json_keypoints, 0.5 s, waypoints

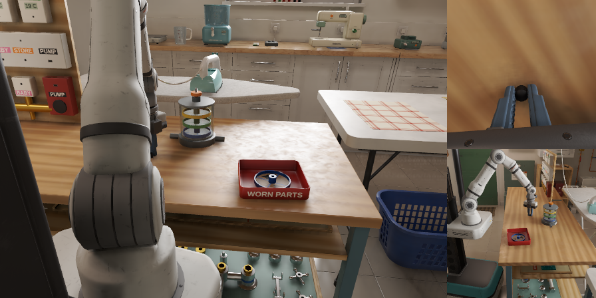R 501 226 14, 1 0 -100, 95 -30 0, 15. Base. Camera -239 -246 431, 86 28 -43, 31 -95 2
{"arm": {"points": [500.5, 225.1, 134.3, 484.5, 230.8, 14.3, 517.9, 220.2, 14.4]}, "base": [0.0, 0.0, 0.000]}

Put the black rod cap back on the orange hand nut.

{"arm": {"points": [544.1, 202.7, 247.9, 535.4, 206.1, 127.8, 554.5, 200.1, 127.9]}, "base": [0.1, 0.0, 0.000]}
